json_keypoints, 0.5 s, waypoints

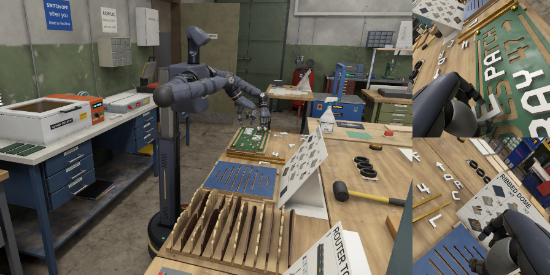R 426 -290 272, 0 0 -100, 96 29 0, 19, tips 15 23 125, 15 71 125, 6 44 74, -10 40 66, -21 39 59. L 442 348 70, 2 -2 -100, -30 95 -3, 15, tips 15 -25 125, 15 -65 126, 7 -45 63, -10 -42 56, -22 -42 51. Base. Camera 620 -1650 653, -27 91 -32, 96 29 2
{"right": {"points": [425.6, -290.0, 391.6, 407.0, -295.9, 271.6, 444.7, -284.3, 271.7], "thumb": [14.5, 22.9, 124.6], "index": [15.0, 70.9, 125.3], "middle": [6.4, 43.7, 73.9], "ring": [-10.0, 40.3, 65.8], "little": [-21.3, 39.1, 59.4]}, "left": {"points": [440.2, 351.0, 189.9, 436.9, 365.2, 69.5, 447.4, 331.6, 70.4], "thumb": [15.2, -24.7, 124.6], "index": [14.8, -65.0, 125.9], "middle": [6.5, -44.9, 62.6], "ring": [-9.8, -42.3, 55.8], "little": [-22.0, -41.6, 50.6]}, "base": [0.0, 0.0, 0.000]}

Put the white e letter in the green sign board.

{"right": {"points": [425.9, -289.6, 391.5, 406.9, -296.1, 271.5, 444.6, -284.0, 271.5], "thumb": [14.7, 22.3, 123.8], "index": [14.8, 70.5, 125.2], "middle": [6.1, 44.2, 72.7], "ring": [-9.8, 39.5, 64.6], "little": [-20.8, 39.2, 59.1]}, "left": {"points": [424.9, 349.8, 173.9, 424.8, 357.2, 53.7, 425.2, 336.7, 54.2], "thumb": [15.2, -35.3, 122.6], "index": [16.2, -54.9, 123.6], "middle": [6.5, -44.1, 63.2], "ring": [-9.9, -41.8, 56.3], "little": [-21.2, -40.5, 51.8]}}
